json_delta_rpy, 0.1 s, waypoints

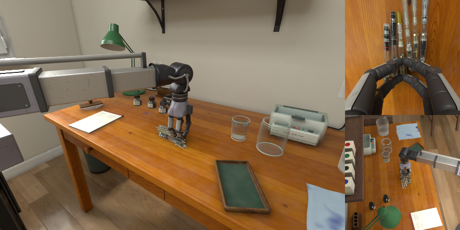R 378 661 23, 0 0 -100, -1 100 0, 0, tips 18 -5 146, 18 7 146, -18 6 146, -18 -6 146. Camera 727 137 392, -54 74 -41, 81 59 -1

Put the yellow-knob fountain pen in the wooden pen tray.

{"arm": {"position": {"x": 1.4, "y": -0.3, "z": 0.0}, "rotation": {"roll": 0.0, "pitch": 0.0, "yaw": 0.7}, "thumb": {"thumb_x": 0.0, "thumb_y": -5.0, "thumb_z": 0.0}, "index": {"index_x": 0.0, "index_y": 3.0, "index_z": -0.5}, "middle": {"middle_x": 0.0, "middle_y": 4.0, "middle_z": -0.5}, "ring": {"ring_x": 0.0, "ring_y": -4.0, "ring_z": -0.5}}}
